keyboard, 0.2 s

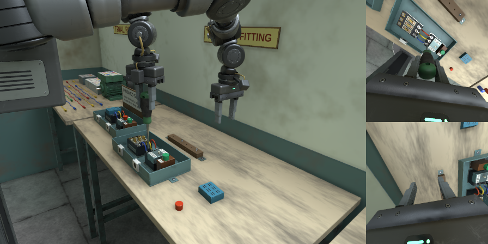R 149 290 786, 0 100 0, -81 0 -59, 54. L -110 232 735, 1 100 1, 87 0 -50, 34. Camera 1272, 1 36 93, 100 -2 0

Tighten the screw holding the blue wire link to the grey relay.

L> w1 e25 x33
